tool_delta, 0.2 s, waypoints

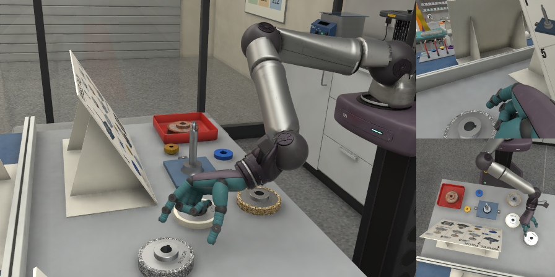R -16 442 636, -38 70 -61, -91 -15 39, 57, tips 14 -2 125, 15 96 125, 6 44 74, -10 40 66, -21 39 59. Base. Camera 504, 2 39 92, 100 -5 0

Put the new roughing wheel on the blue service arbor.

R500500503500500500499t500500500i500500500m500500499r500500499l500500500 B500500500
